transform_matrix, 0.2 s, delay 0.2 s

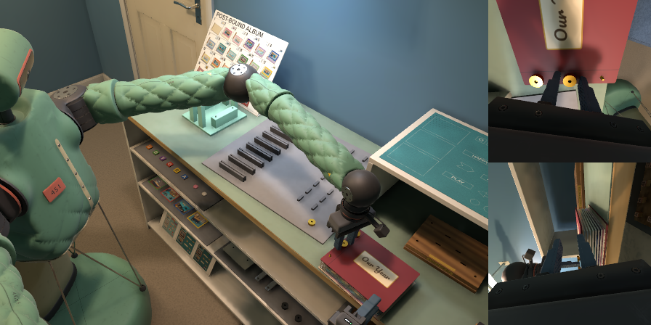R 1029 -173 880, 58 81 1, 9 -5 -99, 26. L 959 -2 877, -1 1 -100, -79 -61 0, 30. Base. Camera 822 -704 1758, -14 73 -67, 98 20 1
right matrix: 0.807 0.086 0.585 1.029 -0.582 -0.054 0.811 -0.173 0.101 -0.995 0.007 0.880; gripper: 0.026
left matrix: 0.612 -0.791 -0.008 0.959 -0.791 -0.612 0.005 -0.002 -0.009 0.003 -1.000 0.877; gripper: 0.030
base: 0.000 0.000 0.000

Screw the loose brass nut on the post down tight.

left matrix: 0.625 -0.781 -0.011 0.959 -0.781 -0.625 0.006 -0.003 -0.012 0.005 -1.000 0.876; gripper: 0.000
